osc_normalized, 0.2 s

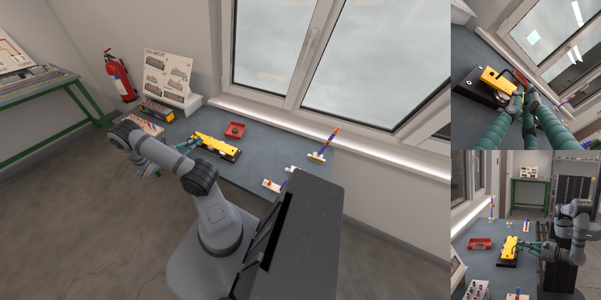R 410 -328 80, -30 -95 1, 0 1 100, 11. Base. Head -59 49. Camera -20 102 669, 34 -56 -75, -86 -51 0

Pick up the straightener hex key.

[0.011, -0.016, 0.006, 0.000, 0.000, 0.000, 1.00, 0.000, 0.000, 0.000, 0.000, 0.000]
